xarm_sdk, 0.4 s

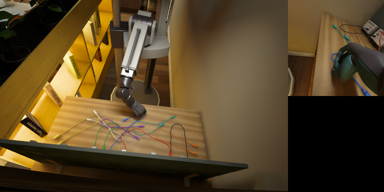R 512 -39 -6, -16 13 -98, 63 77 0, 0, tips 17 40 102, 21 51 102, 7 32 71, -8 28 65, -17 31 56. Base. Camera 1011 -161 899, -57 15 -81, 12 99 9
arm.set_servo_cartesian([512.3, -38.5, -6.0, -179.9, -11.9, 140.7])
arm.set_gripper_position(0)
arm.move_thumb(17.1, 40.0, 102.3)
arm.move_index(21.0, 51.3, 102.3)
arm.move_middle(6.7, 31.7, 71.5)
arm.move_ring(-8.3, 28.4, 65.2)
arm.move_little(-17.0, 30.9, 56.5)
base.move(0.0, 0.0, 0.0)

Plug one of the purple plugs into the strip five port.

arm.set_servo_cartesian([512.0, -37.6, -7.7, -179.9, -12.0, 140.8])
arm.set_gripper_position(3)
arm.move_thumb(16.0, 30.0, 104.3)
arm.move_index(18.0, 65.4, 105.3)
arm.move_middle(6.7, 34.4, 81.8)
arm.move_ring(-8.1, 29.6, 74.0)
arm.move_little(-18.1, 32.0, 68.7)
base.move(-0.1, 0.0, 0.0)
